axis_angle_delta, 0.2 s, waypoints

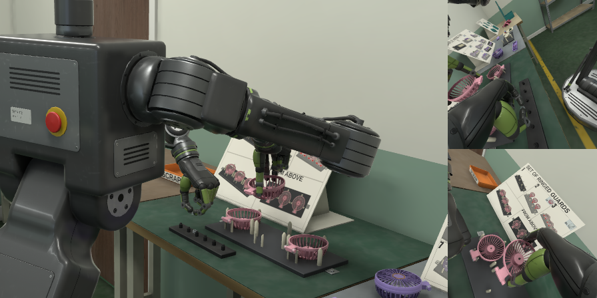R 536 -104 144, 11 3 -99, 96 25 11, 84, tips 16 -3 126, 24 97 127, 5 95 125, -10 43 56, -22 41 51. L 428 27 63, -12 0 -99, 19 98 -3, 1, tips 17 -34 107, 19 -55 109, 6 -44 63, -10 -42 57, -22 -41 52. Base. Camera -744 -795 555, 82 52 -22, 54 -84 3

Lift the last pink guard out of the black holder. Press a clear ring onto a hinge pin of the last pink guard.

right position: 1.9 3.3 2.7; rotation: 0.34 -0.77 0.54 7.4; gripper: 6.9; thumb: 0.1 3.5 0.1; index: -0.1 -1.4 0.3; middle: 0.1 -2.1 -0.2; ring: 0.0 0.0 0.0; little: 0.0 0.0 0.0
left position: 1.2 0.0 1.4; rotation: 0.01 0.63 0.77 16.8; gripper: 0.0; thumb: 0.0 -0.6 -0.3; index: 0.1 0.7 -0.4; middle: 0.0 0.0 0.0; ring: 0.0 0.0 0.0; little: 0.0 0.0 0.0
base: 0.0 0.0 0.0
